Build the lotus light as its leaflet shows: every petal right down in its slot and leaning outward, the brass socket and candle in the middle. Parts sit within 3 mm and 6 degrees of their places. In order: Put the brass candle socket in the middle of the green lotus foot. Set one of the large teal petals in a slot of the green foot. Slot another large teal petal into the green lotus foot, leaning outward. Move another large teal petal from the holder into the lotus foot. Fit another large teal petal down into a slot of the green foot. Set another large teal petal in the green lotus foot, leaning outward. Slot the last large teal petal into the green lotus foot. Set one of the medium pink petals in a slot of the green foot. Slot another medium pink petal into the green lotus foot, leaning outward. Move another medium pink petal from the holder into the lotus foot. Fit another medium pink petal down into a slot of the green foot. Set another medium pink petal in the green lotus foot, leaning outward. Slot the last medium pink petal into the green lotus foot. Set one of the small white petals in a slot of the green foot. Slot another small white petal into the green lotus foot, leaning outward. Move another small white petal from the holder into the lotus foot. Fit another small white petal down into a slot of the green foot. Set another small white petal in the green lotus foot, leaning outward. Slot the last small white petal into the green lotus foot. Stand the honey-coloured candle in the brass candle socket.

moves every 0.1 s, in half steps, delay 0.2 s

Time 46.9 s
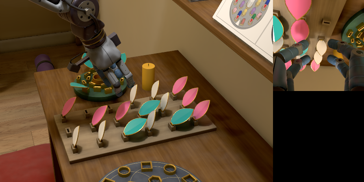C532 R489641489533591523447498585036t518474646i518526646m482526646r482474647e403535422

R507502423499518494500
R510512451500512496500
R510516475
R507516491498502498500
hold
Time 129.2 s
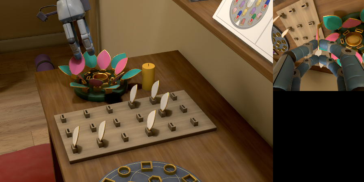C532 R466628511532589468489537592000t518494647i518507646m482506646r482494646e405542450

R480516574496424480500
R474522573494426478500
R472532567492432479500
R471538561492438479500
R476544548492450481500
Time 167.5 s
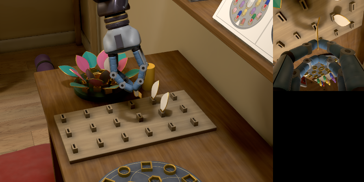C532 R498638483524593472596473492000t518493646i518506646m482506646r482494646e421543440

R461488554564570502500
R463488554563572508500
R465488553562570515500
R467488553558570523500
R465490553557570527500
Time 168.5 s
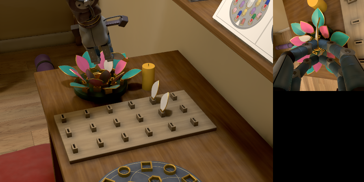C532 R477632513514587548505548412000t518493646i518506646m482506646r482494646e407533425

R467500541537562551500
R467504537535562555500
R465508533531560557500
R466512529529558560500
R468518527525554558500
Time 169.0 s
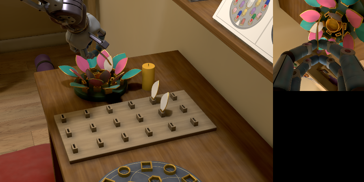C532 R468632525512573567435557450000t518493646i518506646m482506646r482494646e406533426

R474522520520542548500
R481526514515532537500
R489526507508520523500
R494522505505508512500
R498512502502502504500
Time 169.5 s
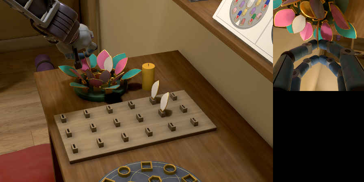C532 R462637530511566575405528489000t518493646i518506646m482506646r482494646e406534429

R500504500
hold
hold
R498502500498500496500
R496504502495500494500
R496508502
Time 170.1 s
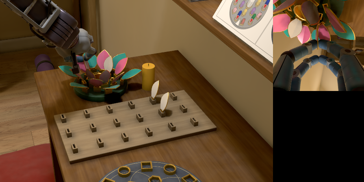C532 R461640530510565575403523493000t518493646i518506646m482506646r482494646e408535430

R500510500
R500514500500502500500
R500516500
R500518500
R500516500
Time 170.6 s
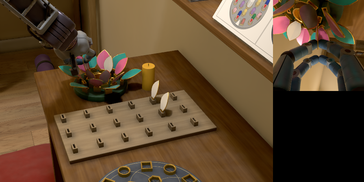C532 R460642531513566574403525494000t518493646i518506646m482506646r482494646e407535432

hold
R500502500
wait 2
Rt500503499i500496499m500496499r500504499
Rt499500500i500499500m500499500r500501500
Rt500499500i500501500m500501500r500499500
hold
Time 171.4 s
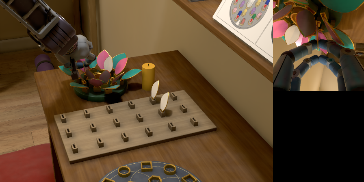C532 R460645531513566574403525494000t518492646i518506646m482507646r482494646e409536433

Rt500499499i500501499m500501499r500499499
Ri500501500m500501500r500499500
Rt500495500i500505500m500505500r500495500
Rt500494500i500507500m500506500r500493500
Rm500506500r500493500
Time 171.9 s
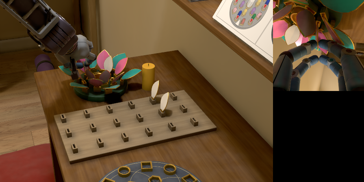C532 R460645531513566574403525494002t518490646i518508646m482508646r482493646e409536433

Rm500504501
Rr500498501
hold
R500498496
R497492490
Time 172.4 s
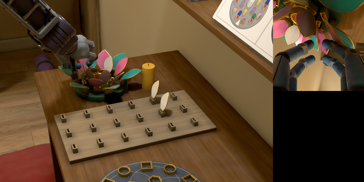C532 R460645531513566574403525494014t518485646i518515646m482515647r482485646e409536433

R496482480
R495472470
R507468469502498502500
R524470476505498508500
R549474482505498514500
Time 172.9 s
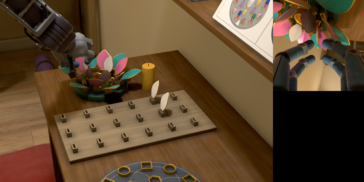C532 R460640526512566574403525494015t518485646i518515646m482515647r482485647e406534429

R575474485508496519500
R596482477508494527500
R609490466507492532500
R613498456507492532500
R610506448507492532500
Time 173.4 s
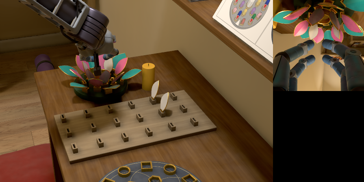C532 R478634521498562578401508491015t518485646i518515646m482515647r482485647e415536427

R607512442507492530500
R605514437506492528500
R597516437506494524500
R585518442504496520500
R568518454499498516500
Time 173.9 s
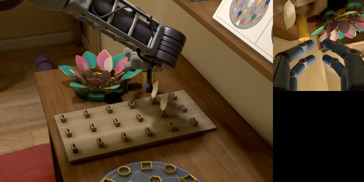C532 R503636508478555580403484484015t518485646i518515646m482515647r482485647e442550426

R551520467499498512500
R533518485499500508500
R516518503
R503512510
R501506506500500500500
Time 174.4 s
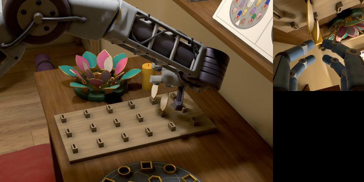C532 R520641497469552580406471482015t518485646i518515646m482515647r482485647e458564423

R500500502
R500500500
hold
R498502502
R497506510
R492512521
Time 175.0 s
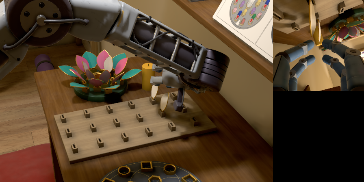C532 R520642498469552580406470482015t518485646i518515646m482515647r482485647e459565424

R489520531498498500500
R487520531
R490516525
R495508514
hold
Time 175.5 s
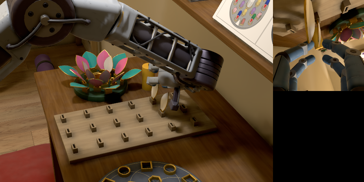C532 R517646505468552579406470481015t518485646i518515646m482515647r482485647e459566427

hold
R500502500
hold
hold
Rt500501500i500499500m500498500r500502500
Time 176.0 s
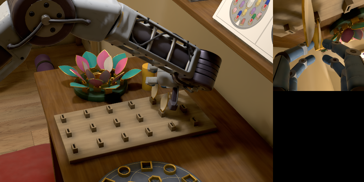C532 R517647506468552579406470482015t518485646i518515646m482515647r482485647e459566428

Rt500504500i500496500m500495500r500505500
Rm500495500r500505500
Rt500504501i500496501m500494500r500505500
Rt500504501i500495501m500494500r500506500
Rt500504500i500495500m500494500r500506500
R498498500t500506500i500493500m500495500
R498490498502500496500t500503499i500495498m500496498r500504498
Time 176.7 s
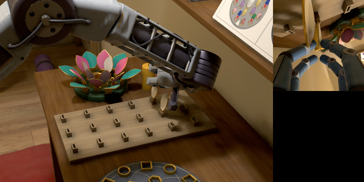C532 R517647506468552579406470482005t518490647i518511647m482509647r482491647e459567428

R496480498501500494500t500506497i500491495m500491495r500509495
R492466501503502494500
R487458507504504496500t500507497i500490496m500490496r500510496
R476454520506510497500
R463452537508518501500
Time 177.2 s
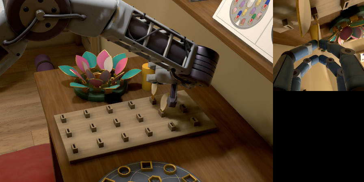C532 R516643506470552580405474482000t518493646i518507646m482506646r482494646e456563428

R447448555512526503500
R438450566512532505500
R437464564508530503500
R438484554502528504500
R437506542496524502500
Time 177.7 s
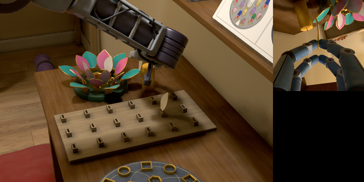C532 R507631515483546587404474495000t518493647i518507647m482506647r482494647e441550428

R436522530490522499500
R445540519488518497500
R459548510490514497500
R476544504494508499500
R490528501496504500500
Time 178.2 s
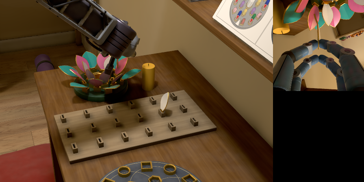C532 R490632527504549587405474519000t518493647i518507647m482506647r482494647e426541431

R498514500
hold
R500502500
hold
hold
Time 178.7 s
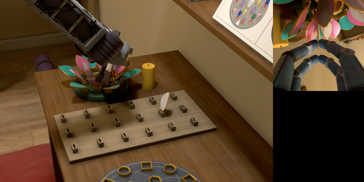C532 R487639527508552585406475524000t518493647i518507647m482506647r482494647e425542433

R502500500502498502500
R502500500502494504500
R502500500503494506500
R502502502503494506500
R502508502
R502512500
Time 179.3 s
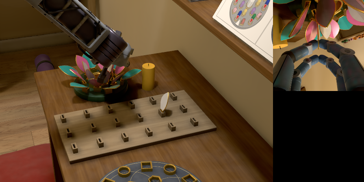C532 R487639527504551586406472521000t518493647i518507647m482506647r482494647e427543433

R500514500
R500518500
R500518500
R500516500
R500510500
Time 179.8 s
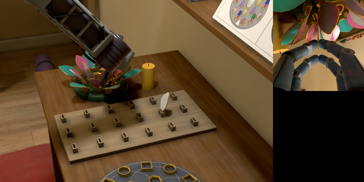C532 R487643528502550586406471519000t518493647i518507647m482506647r482494647e429545434

hold
hold
Rt500503499i500495498m500495498r500505498
Rt500499500i500499500m500499500r500501500
Ri500501500m500501500r500499500
hold
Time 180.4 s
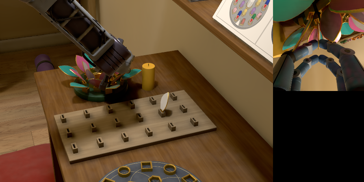C532 R487645528502550586406471519000t518493647i518507647m482506647r482494647e430545435

Rt500499499i500501499m500501499r500499499
Rt500498500i500501500m500501500r500499500
Rt500494500i500505500m500505500r500495500
Rt500490501i500508500m500508500r500492500
Rt501490500i500506499
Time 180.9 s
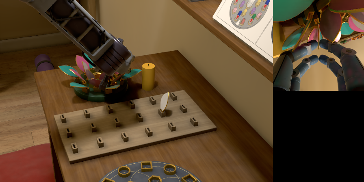C532 R487645528502550586406471519002t518491646i518509647m482508647r482492647e430545435

Rt501492500
hold
hold
R499498494t500499500
R499492484t500501500
